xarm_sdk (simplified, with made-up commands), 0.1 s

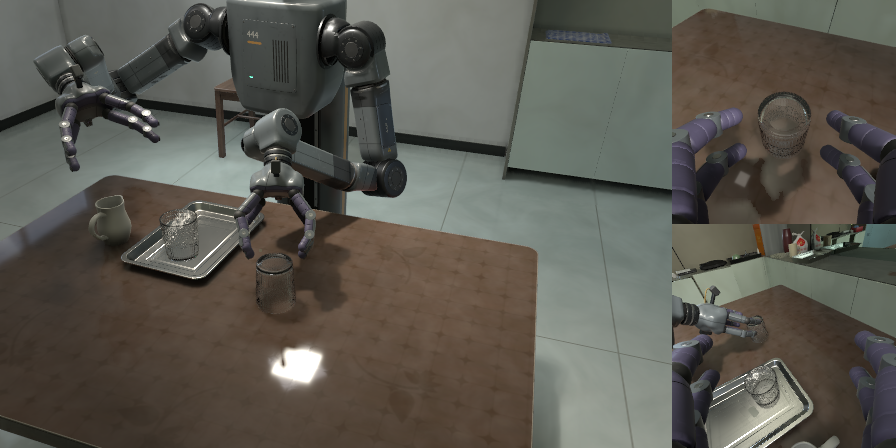R 636 -81 265, 36 85 -38, 90 -42 -11, 151, tips 22 -87 176, 22 87 176, -22 87 176, -22 -87 176. L 625 287 104, 69 33 -64, 44 -90 0, 91, tips 22 55 176, 22 -55 176, -22 -53 176, -22 53 176. Camera 1467 781 712, -80 -34 -49, -41 91 2
right.set_servo_cartesian([635.5, -81.3, 264.8, -164.5, -66.5, 50.6])
right.set_gripper_position(850)
right.move_thumb(22.1, -87.4, 176.0)
right.move_index(22.1, 87.2, 176.1)
right.move_middle(-22.1, 87.2, 176.1)
right.move_ring(-22.1, -87.2, 176.1)
left.set_servo_cartesian([624.5, 287.5, 104.0, -180.0, -49.9, 25.8])
left.set_gripper_position(509)
left.move_thumb(21.8, 55.1, 175.7)
left.move_index(22.1, -54.8, 175.8)
left.move_middle(-22.1, -53.3, 175.9)
left.move_ring(-22.1, 53.1, 176.0)

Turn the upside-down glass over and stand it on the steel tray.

right.set_servo_cartesian([635.4, -81.2, 264.9, -164.5, -66.5, 50.6])
left.set_servo_cartesian([642.4, 296.2, 84.9, -180.1, -50.1, 25.8])
left.set_gripper_position(491)
left.move_thumb(22.3, 54.1, 175.7)
left.move_index(22.1, -52.6, 175.8)
left.move_middle(-22.1, -52.0, 175.9)
left.move_ring(-22.1, 51.4, 176.0)
